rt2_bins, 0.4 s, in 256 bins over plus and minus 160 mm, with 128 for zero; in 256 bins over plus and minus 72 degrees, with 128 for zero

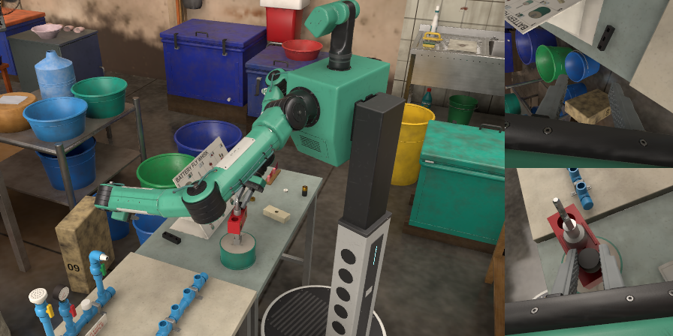R 271 263 240, -10 73 -67, 99 13 -1, 25. L 444 601 305, 31 -64 -70, -30 64 -71, 50. Base. Camera -775 1314 1277, 59 -63 -51, -73 -68 0

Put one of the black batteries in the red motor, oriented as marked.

0 128 129 126 128 128 128 255 128 128 128 128 128 128 139 128 128 128
